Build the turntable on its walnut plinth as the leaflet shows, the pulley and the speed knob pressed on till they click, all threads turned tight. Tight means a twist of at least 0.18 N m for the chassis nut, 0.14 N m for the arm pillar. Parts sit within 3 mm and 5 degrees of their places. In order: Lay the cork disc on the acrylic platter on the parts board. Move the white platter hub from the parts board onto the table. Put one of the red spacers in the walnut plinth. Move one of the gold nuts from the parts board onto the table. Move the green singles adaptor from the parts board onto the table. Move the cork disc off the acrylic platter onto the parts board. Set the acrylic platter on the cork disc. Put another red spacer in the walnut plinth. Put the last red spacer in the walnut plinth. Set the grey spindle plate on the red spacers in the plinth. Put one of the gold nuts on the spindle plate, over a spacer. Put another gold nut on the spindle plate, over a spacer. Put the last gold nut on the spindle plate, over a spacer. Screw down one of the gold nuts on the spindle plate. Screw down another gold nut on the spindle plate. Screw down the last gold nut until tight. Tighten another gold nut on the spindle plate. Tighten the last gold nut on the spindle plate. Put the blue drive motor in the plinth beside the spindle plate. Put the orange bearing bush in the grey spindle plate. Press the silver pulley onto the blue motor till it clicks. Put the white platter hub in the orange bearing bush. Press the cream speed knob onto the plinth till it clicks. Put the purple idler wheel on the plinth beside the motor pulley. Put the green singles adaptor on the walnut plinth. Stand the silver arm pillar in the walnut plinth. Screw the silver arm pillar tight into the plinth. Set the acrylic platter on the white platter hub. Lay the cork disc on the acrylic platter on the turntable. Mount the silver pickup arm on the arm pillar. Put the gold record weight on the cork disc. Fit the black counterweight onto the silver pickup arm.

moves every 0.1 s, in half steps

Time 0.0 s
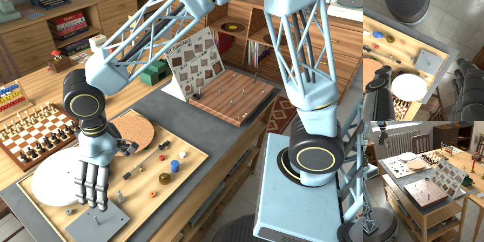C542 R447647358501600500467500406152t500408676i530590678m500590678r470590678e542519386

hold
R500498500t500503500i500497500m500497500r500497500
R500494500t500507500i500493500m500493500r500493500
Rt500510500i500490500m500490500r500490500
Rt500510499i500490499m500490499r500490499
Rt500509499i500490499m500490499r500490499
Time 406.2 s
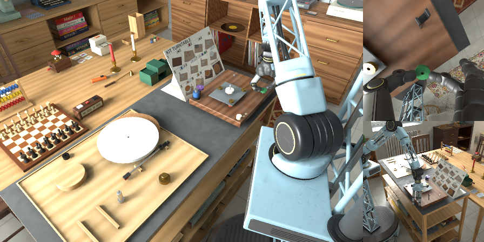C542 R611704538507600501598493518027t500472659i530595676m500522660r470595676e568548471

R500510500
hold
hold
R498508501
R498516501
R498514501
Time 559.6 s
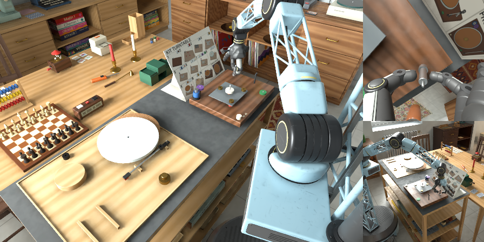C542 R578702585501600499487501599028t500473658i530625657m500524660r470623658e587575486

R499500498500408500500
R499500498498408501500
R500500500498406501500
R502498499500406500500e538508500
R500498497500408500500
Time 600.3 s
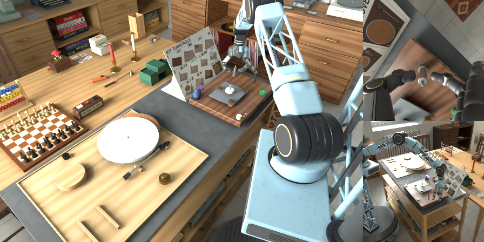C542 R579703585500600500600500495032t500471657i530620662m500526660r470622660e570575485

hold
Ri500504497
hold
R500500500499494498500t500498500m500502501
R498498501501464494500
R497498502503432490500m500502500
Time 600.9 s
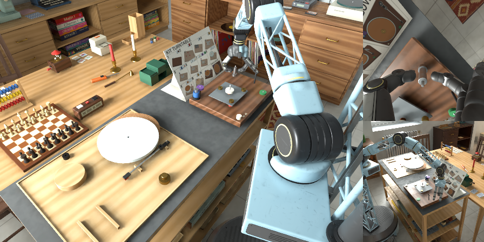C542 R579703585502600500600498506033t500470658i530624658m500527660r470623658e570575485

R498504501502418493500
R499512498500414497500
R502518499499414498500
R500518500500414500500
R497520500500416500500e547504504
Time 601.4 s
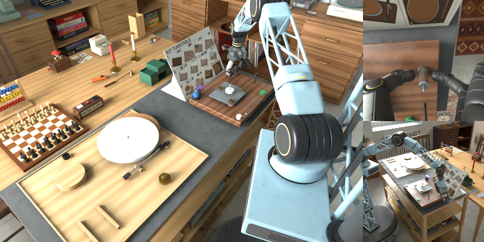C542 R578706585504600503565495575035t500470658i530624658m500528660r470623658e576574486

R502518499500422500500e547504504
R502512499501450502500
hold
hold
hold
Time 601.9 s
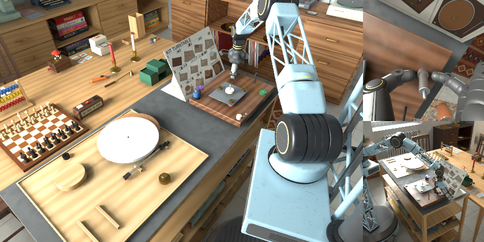C542 R578709585502600505533495594035t500470658i530624658m500528660r470623658e583575486

Rt500505500m500497500
Rt500506500m500495500
hold
Rm500495500
Rt500502500m500495500
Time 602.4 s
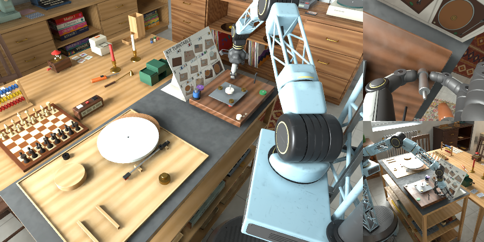C542 R578709585502600505533495594025t500475658i530624658m500523660r470623658e583575486

Rt500502500m500495500
Rt500498499m500495500
Rt500501498m500496498r500501499
Rt500507496i500498502m500489494r500498502
Rt500512494i500494505m500481489r500494505
Rt500513494i500491508m500480488r500491507
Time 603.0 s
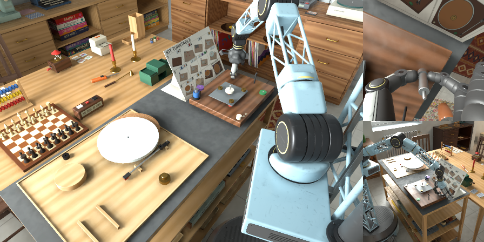C542 R578709585502600505533495594018t500477657i530621660m500518659r470620661e583575486

Rt500513494i500491507m500479488r500491507
Rt500514494i500492506m500479489r500494504
Ri500494504r500497502
hold
R500500500500516500500
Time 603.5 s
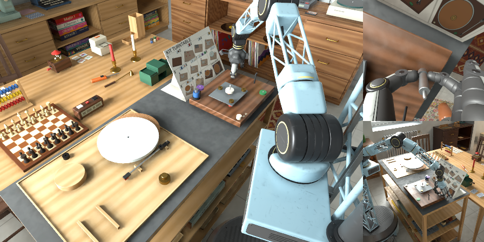C542 R578709585502600504533495594017t500478657i530606672m500518660r470606672e583575486

R500500500500546500500i500502498
R500500500500566500500
R500500500500574500500
R500502500502576499500
R503504498500578497500
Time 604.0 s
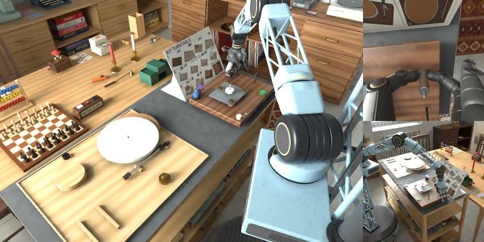C542 R578708586504600503578495563018t500478658i530602674m500519661r470606672e574576486

R503504495499562498500
R502504496500532500500
hold
hold
Rt500510494i500505497m500484492r500502499
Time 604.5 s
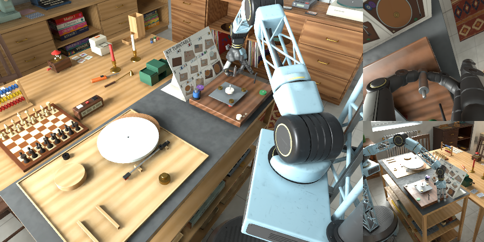C542 R578708585505600502592495538017t500478658i530602674m500518659r470606672e571577486

Rt500503498i500502499m500494498r500501500
Rt500499500i500501500m500499500
Ri500499501m500501500
Rt500499500
R500504497t500499500m500501500
Rt500496500i500504497m500504501r500504497
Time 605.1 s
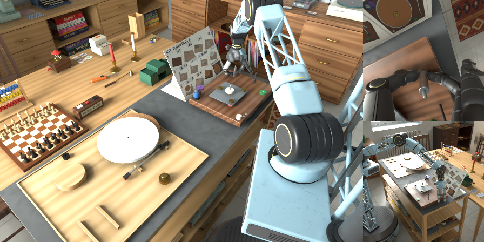C542 R578708585505600502592495538019t500476658i530601674m500519659r470605672e571577486

Rt500493500i500509494m500508501r500509494
Rt500491500i500515490m500511501r500511492
Rt500495500i500521485m500507500r500509494
Rt500498500i500516488m500503500r500512490
Ri500507494r500509492
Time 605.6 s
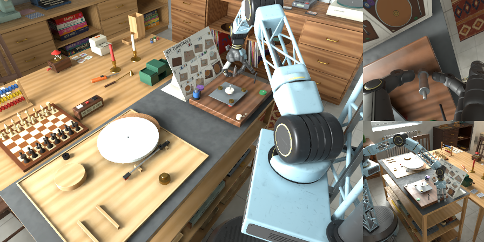C542 R578709585505600502592495539037t500469657i530618663m500529660r470615665e571577486

Ri500506495m500499500r500508493
Rr500506495
Ri500504496
hold
Ri500501499
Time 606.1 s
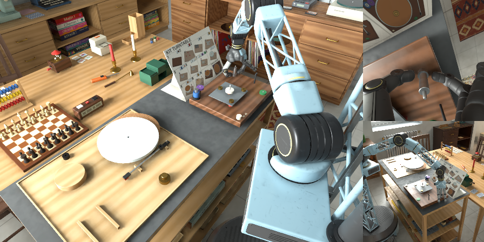C542 R578708585505600502592495539036t500469658i530623658m500528660r470625657e571577486

R500500500500494500500
R500500500500462500500
R500500500500428500500
R500500500500440500500
R500498500
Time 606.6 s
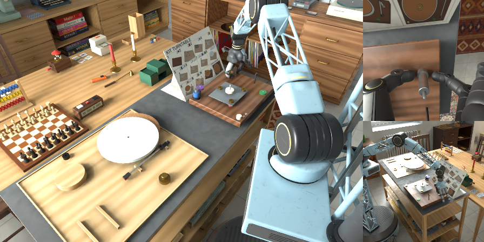C542 R579709585504600503572495569036t500469658i530625657m500528660r470625657e575576486

R497498500500496500500
R502498499
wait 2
R500500500
hold
R500502500
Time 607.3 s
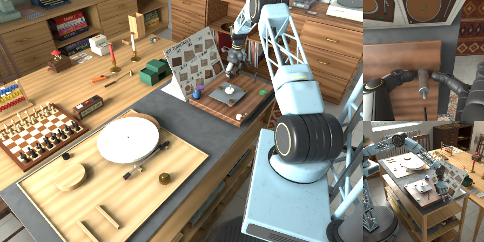C542 R578709585504600503571495570036t500469658i530625657m500528660r470625657e575576486

hold
hold
hold
Rt500503500m500498500
Rt500505500m500496500
Rm500496500
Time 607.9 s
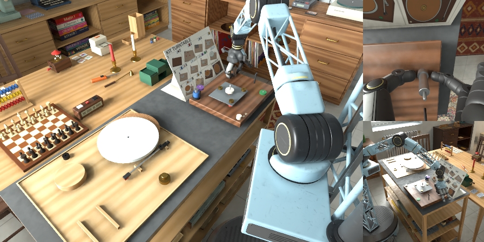C542 R578709585504600503571495570031t500472658i530625657m500526660r470625657e575576486

Rt500504500m500496500
Rt500503500m500496500
Rt500503500m500496500
Rt500503500m500496500
Rt500498500m500496501
Rt500502498i500498502m500494497r500498501
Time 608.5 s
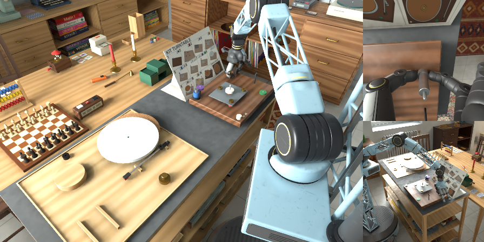C542 R578709585504600503571495570023t500475658i530625657m500521660r470625657e575576486

Rt500508496i500493506m500486493r500495504
Rt500514493i500493506m500480488r500493506
Ri500492506r500492506
Rt500514494i500492506m500479489r500492506
Ri500492506r500492506
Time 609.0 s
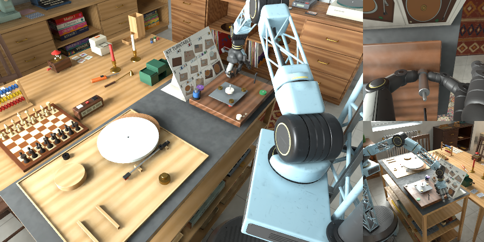C542 R578709585504600503571495570019t500477657i530615665m500519659r470615664e575576486

Ri500492505r500492505
Ri500492505r500492505
Ri500492505r500492505
R500500500500506500500i500492505r500492505
R502500499500520500500i500493504r500492505
